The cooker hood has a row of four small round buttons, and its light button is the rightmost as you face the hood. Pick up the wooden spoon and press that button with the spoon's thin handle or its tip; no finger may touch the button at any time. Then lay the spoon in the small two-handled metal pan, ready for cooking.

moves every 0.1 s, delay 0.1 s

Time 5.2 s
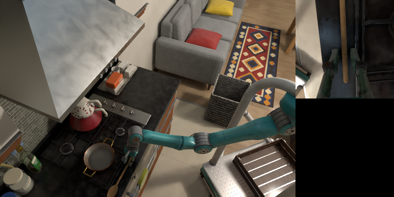C549 R472808397479595476410490542023

R500504498
R500501499
R500500499500500501477
hold
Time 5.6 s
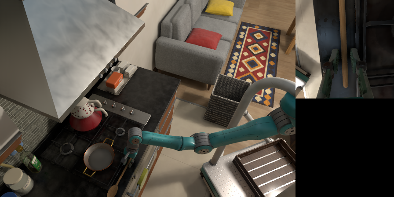C549 R472810396478595476410490542024

R501501500
hold
hold
hold
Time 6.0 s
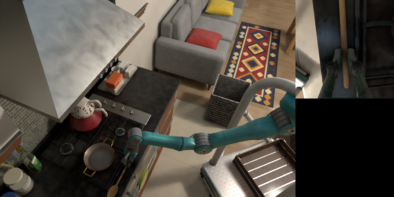C549 R472810396478595476410489542011

hold
hold
R502490500500501502500
R503479500499500504500
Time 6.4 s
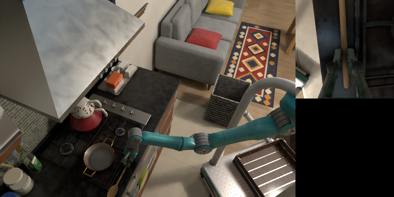C549 R472810396477595476410489542011

R503466500499499507500
R503457501498498509500
R505452502497497510500
R507450503496495511500
